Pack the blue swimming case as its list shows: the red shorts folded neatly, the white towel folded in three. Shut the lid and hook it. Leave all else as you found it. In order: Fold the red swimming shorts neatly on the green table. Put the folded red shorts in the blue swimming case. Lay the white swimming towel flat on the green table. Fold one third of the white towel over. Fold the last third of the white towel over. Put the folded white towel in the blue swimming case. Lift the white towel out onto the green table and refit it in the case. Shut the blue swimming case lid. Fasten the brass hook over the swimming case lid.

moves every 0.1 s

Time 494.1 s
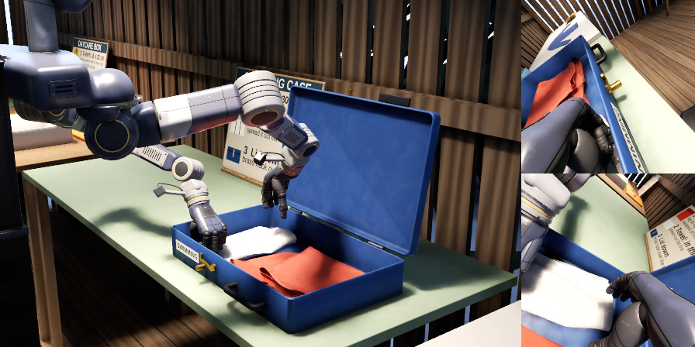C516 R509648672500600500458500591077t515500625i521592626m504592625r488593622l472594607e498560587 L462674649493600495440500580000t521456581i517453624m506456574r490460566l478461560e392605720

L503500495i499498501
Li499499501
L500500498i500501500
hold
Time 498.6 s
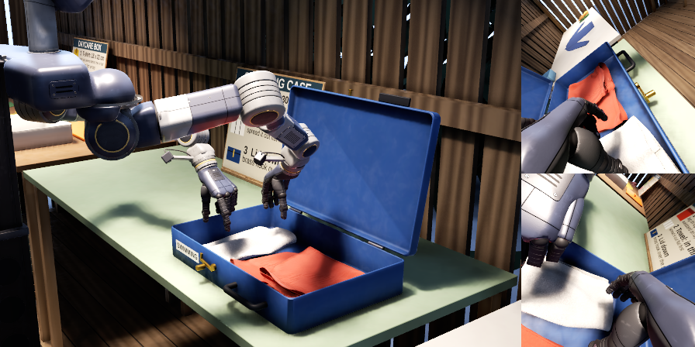C516 R509648672500600500458500591077t515500625i521592626m504592625r488593622l472594607e498560587 L470652657498600499434500575049t515496626i515408626m506456574r490460566l478461560e394592725

L493507498498500503500t500498498i500511500
L493507498498500503500t500493499i500505500
L492507498498499503500t500490500i500504500
L492507498498499503500t500499500i500503500
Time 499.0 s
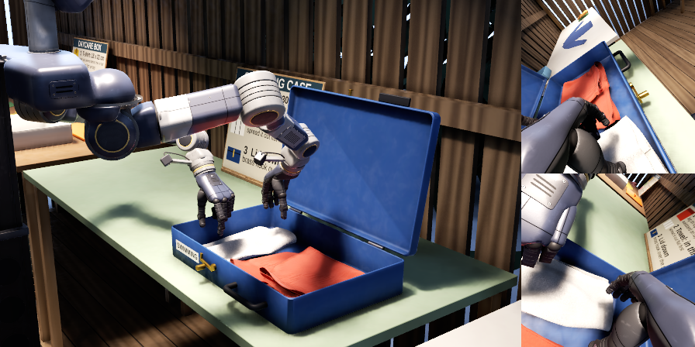C516 R509648672500600500458500591077t515500625i521592626m504592625r488593622l472594607e498560587 L467655656494600495434499575039t515491625i515417626m506456574r490460566l478461560e392595725

L492508498498499503500t501490500i501514499m500500498r500500498l501499498
L492508498498499503500t500497500i500502500m501500500r501500500l501500500
L492508498498500503500
L492508498498500503500m500500501r500500501l500500501
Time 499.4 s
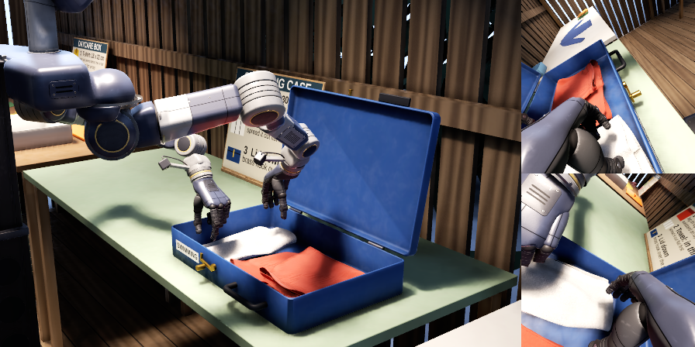C516 R509648672500600500458500591077t515500625i521592626m504592625r488593622l472594607e498560587 L464659655490599492433499574029t515485625i516425625m506456574r490460565l479461559e391598724

L492508498498499504500
L493507498498499503500
L493506498498500503500
L494506498499500502500
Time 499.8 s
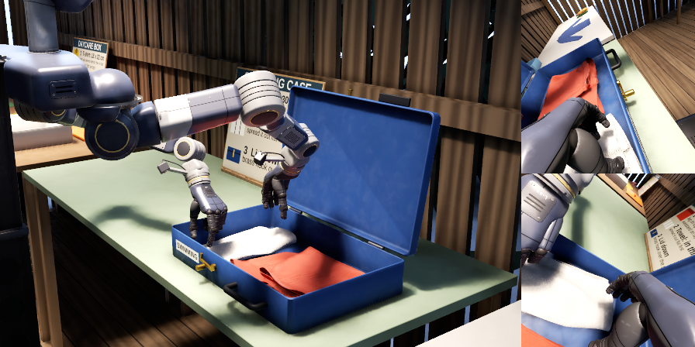C516 R509648672500600500458500591077t515500625i521592626m504592625r488593622l472594607e498560587 L460662654484598489433497574032t515486625i515421626m506456574r490460566l479461560e389600724

L495505498499499502500
L495504498499499502500e500500500
L497502499499500501500
hold
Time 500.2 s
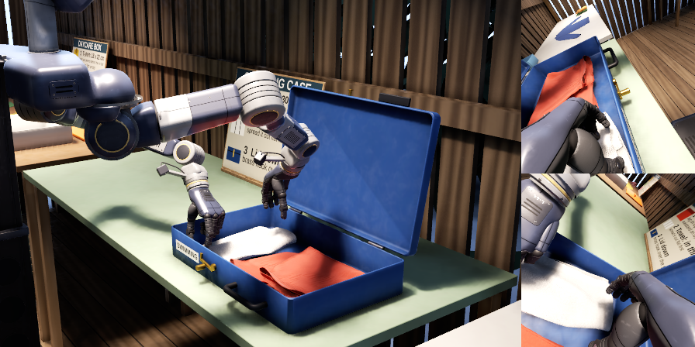C516 R509648672500600500458500591077t515500625i521592626m504592625r488593622l472594607e498560587 L459664654482597487432497573032t515486625i515421626m506456574r490460566l479461560e389601724

L499500500
hold
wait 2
L499503499
L498508499
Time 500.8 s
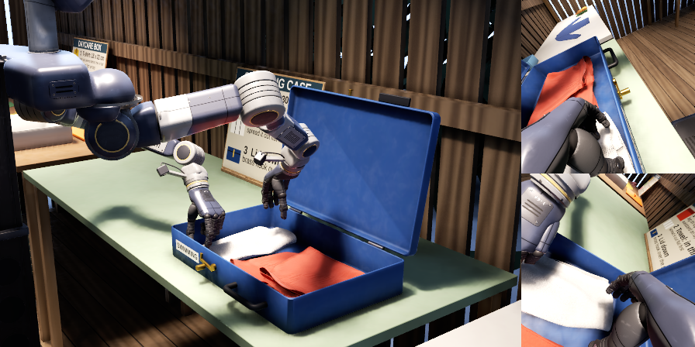C516 R509648672500600500458500591077t515500625i521592626m504592625r488593622l472594607e498560587 L459665654482597487432497573032t515486625i515421626m506456574r490460566l479461560e389601724

L498511500499500499500
L498512500
L498513499499500499500
L498513500499499499500
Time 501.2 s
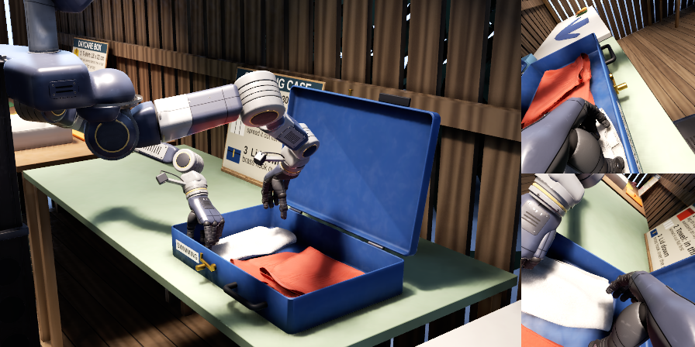C516 R509648672500600500458500591077t515500625i521592626m504592625r488593622l472594607e498560587 L458671654483597486432499574032t515486625i515421626m506456574r490460566l479461560e387605722

L498511500499499499500
L499509500
L499505500
hold
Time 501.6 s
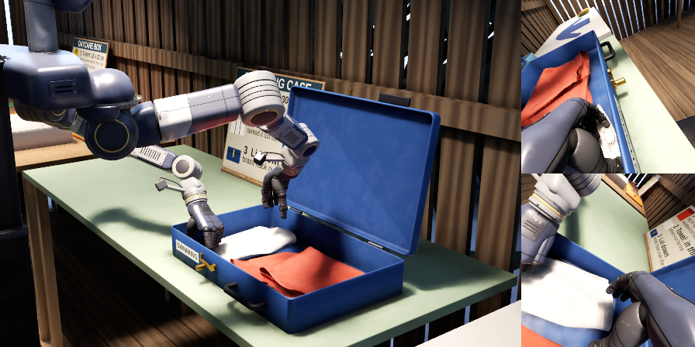C516 R509648672500600500458500591077t515500625i521592626m504592625r488593622l472594607e498560587 L458674654484597484432500573032t515486625i515421625m506456574r490460566l479461560e386608721

hold
Lt499503500i499496500
L500502499t499504500i499495500
Lt499507500i499493500
L500502499
